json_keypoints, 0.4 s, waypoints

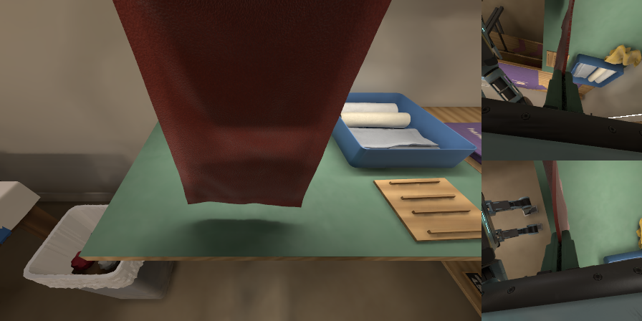R 452 -126 441, 0 34 -94, 100 -1 0, 3. L 456 115 444, 0 -57 -82, 100 0 0, 3. Base. Head 0 45. Camera 225 0 412, 71 0 -71, 0 -100 0
{"right": {"points": [451.5, -167.2, 554.1, 440.6, -126.1, 441.3, 463.3, -126.3, 441.3]}, "left": {"points": [455.9, 184.1, 542.3, 466.9, 115.3, 443.9, 444.1, 115.2, 444.0]}, "base": [0.0, 0.0, 0.000], "head": [0.000, 0.786]}

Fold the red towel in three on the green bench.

{"right": {"points": [452.3, -167.4, 553.7, 441.7, -126.3, 440.9, 463.2, -126.5, 440.9]}, "left": {"points": [455.7, 184.7, 542.0, 467.5, 115.8, 443.7, 443.1, 115.8, 443.8]}, "base": [0.8, 0.0, 0.000], "head": [0.000, 0.783]}
